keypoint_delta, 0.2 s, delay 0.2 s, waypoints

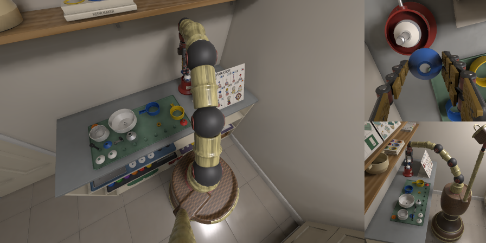R 18 583 824, 0 100 -1, 26 -1 -96, 56. Base. Camera 821, 0 85 53, 100 0 0

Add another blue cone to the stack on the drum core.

R528505548491498493511500513 B500500500
